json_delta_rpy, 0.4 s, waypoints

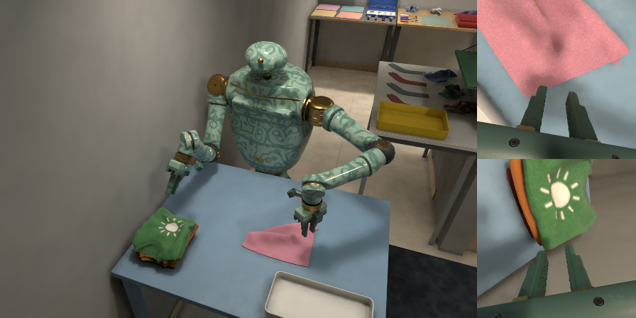R 602 -147 160, 65 -5 -76, 76 13 64, 24. L 472 375 97, 2 4 -100, -89 45 -1, 27. Base. Camera 1334 607 1072, -68 -41 -60, -51 86 -2

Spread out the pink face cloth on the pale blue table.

{"right": {"position": {"x": 0.2, "y": -0.1, "z": -0.2}}, "left": {"position": {"x": 45.4, "y": 12.9, "z": -1.8}, "rotation": {"roll": -1.8, "pitch": 0.9, "yaw": 27.8}}, "base": {"forward": -0.1, "left": -0.2, "turn_left": 0.0}}
